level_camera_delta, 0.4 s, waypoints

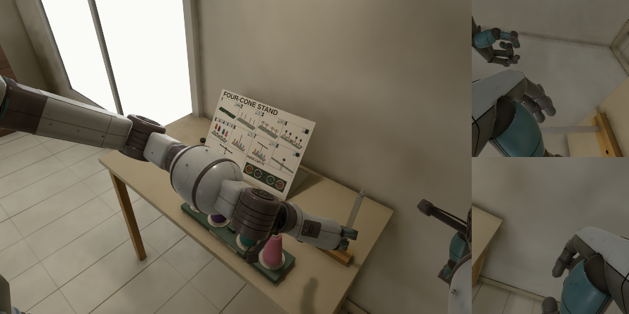R 457 548 344, 0 100 -1, 79 1 61, 20, tips 24 30 133, 25 87 135, 9 54 93. L 229 602 479, 38 66 65, -90 10 43, 64, tips 21 -16 153, 34 -100 154, 9 -100 154. Base. Camera 789, 1 61 79, 100 -1 0

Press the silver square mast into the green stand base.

R500499500500500500501t500499500i500500500m500500499 L566521514547527485499t500500500i500500500 B500500500
